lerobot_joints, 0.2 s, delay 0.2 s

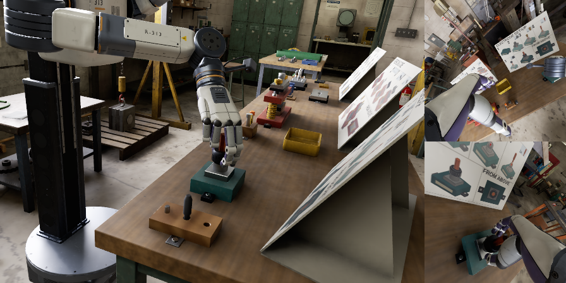R joints 82 46 -89 85 48 -84 91, 660 -333 928, 0 0 -100, 68 -74 0, 48, tips 15 15 124, 24 78 125, 6 78 125, -10 40 61, -22 39 57. L joints 123 9 -82 84 85 -97 75, 518 -59 1268, 0 0 -100, -100 0 0, 96, tips 15 12 123, 21 -106 124, 4 -106 125, -13 -107 122, -28 -104 102. Torso joints 683. Camera 832 -930 1192, -29 89 -36, 93 35 10
{"right_j1.pos": 82.4, "right_j2.pos": 45.8, "right_j3.pos": -88.9, "right_j4.pos": 85.3, "right_j5.pos": 47.9, "right_j6.pos": -84.3, "right_j7.pos": 90.7, "right_grip.pos": 50, "right_thumb_x.pos": 14.9, "right_thumb_y.pos": 14.8, "right_thumb_z.pos": 124.5, "right_index_x.pos": 24.3, "right_index_y.pos": 77.6, "right_index_z.pos": 125.2, "right_middle_x.pos": 5.8, "right_middle_y.pos": 77.5, "right_middle_z.pos": 125.2, "right_ring_x.pos": -9.8, "right_ring_y.pos": 40.1, "right_ring_z.pos": 61.3, "right_little_x.pos": -21.8, "right_little_y.pos": 39.4, "right_little_z.pos": 56.6, "left_j1.pos": 123.2, "left_j2.pos": 8.7, "left_j3.pos": -82.1, "left_j4.pos": 83.8, "left_j5.pos": 85.5, "left_j6.pos": -96.9, "left_j7.pos": 74.5, "left_grip.pos": 100, "left_thumb_x.pos": 15.1, "left_thumb_y.pos": 12.0, "left_thumb_z.pos": 123.1, "left_index_x.pos": 21.1, "left_index_y.pos": -105.7, "left_index_z.pos": 124.2, "left_middle_x.pos": 4.0, "left_middle_y.pos": -106.2, "left_middle_z.pos": 125.3, "left_ring_x.pos": -12.5, "left_ring_y.pos": -106.9, "left_ring_z.pos": 121.6, "left_little_x.pos": -28.1, "left_little_y.pos": -104.4, "left_little_z.pos": 102.2, "t1.pos": 683.2}

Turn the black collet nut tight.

{"right_j1.pos": 86.4, "right_j2.pos": 46.4, "right_j3.pos": -86.2, "right_j4.pos": 86.5, "right_j5.pos": 50.4, "right_j6.pos": -89.1, "right_j7.pos": 87.6, "right_grip.pos": 68, "right_thumb_x.pos": 14.8, "right_thumb_y.pos": 6.8, "right_thumb_z.pos": 124.5, "right_index_x.pos": 23.6, "right_index_y.pos": 87.2, "right_index_z.pos": 125.2, "right_middle_x.pos": 6.6, "right_middle_y.pos": 87.3, "right_middle_z.pos": 125.2, "right_ring_x.pos": -9.8, "right_ring_y.pos": 40.1, "right_ring_z.pos": 66.5, "right_little_x.pos": -20.9, "right_little_y.pos": 39.4, "right_little_z.pos": 58.6, "left_j1.pos": 123.2, "left_j2.pos": 8.8, "left_j3.pos": -82.1, "left_j4.pos": 83.8, "left_j5.pos": 85.5, "left_j6.pos": -96.9, "left_j7.pos": 74.6, "left_grip.pos": 100, "left_thumb_x.pos": 15.1, "left_thumb_y.pos": 12.0, "left_thumb_z.pos": 123.1, "left_index_x.pos": 21.1, "left_index_y.pos": -105.7, "left_index_z.pos": 124.2, "left_middle_x.pos": 4.0, "left_middle_y.pos": -106.2, "left_middle_z.pos": 125.3, "left_ring_x.pos": -12.5, "left_ring_y.pos": -106.9, "left_ring_z.pos": 121.6, "left_little_x.pos": -28.1, "left_little_y.pos": -104.4, "left_little_z.pos": 102.2, "t1.pos": 683.2}
